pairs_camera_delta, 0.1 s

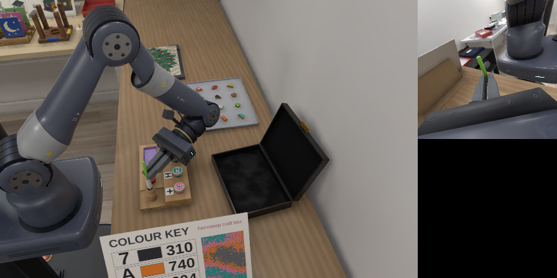R -154 89 830, -63 72 -28, -74 -46 49, 7. Base. Camera 758, -2 -71 -70

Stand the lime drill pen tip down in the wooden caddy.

position x=-1 y=+4 z=+3 grip=+1 | base forward=+0 left=+0 turn_left=+0.0
